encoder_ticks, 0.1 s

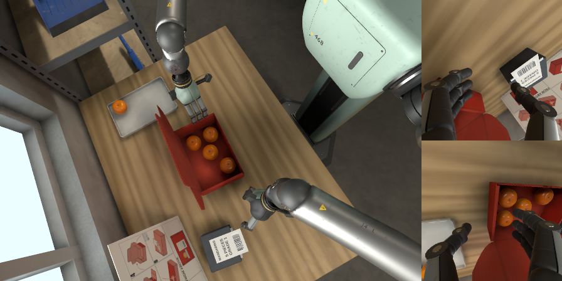R joints 107 44 -115 112 -60 7 63, 514 -165 925, 7 22 -97, -8 97 21, 75, tips 0 -47 145, 23 45 146, 0 46 147, -23 46 147. L joints 108 51 -124 125 -58 -26 18, 520 245 893, 42 1 -91, 70 64 32, 70, tips 0 45 145, 23 -43 147, 0 -43 147, -23 -43 147. Torso joints 724. Base. Camera 547 215 1716, -4 -29 -96, -88 47 -11
3264,2552,738,3319,1366,2131,2765,75,0,-47,145,23,45,146,0,46,147,-23,46,147,3271,2626,635,3465,1385,1758,2248,70,0,45,145,23,-43,147,0,-43,147,-23,-43,147,724,0,0,2048

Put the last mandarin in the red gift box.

3284,2620,699,3306,1364,2092,2674,75,0,-47,145,23,46,146,0,46,147,-23,46,147,3269,2626,634,3464,1387,1756,2247,70,0,44,145,23,-43,147,0,-43,147,-23,-43,147,725,0,0,2048
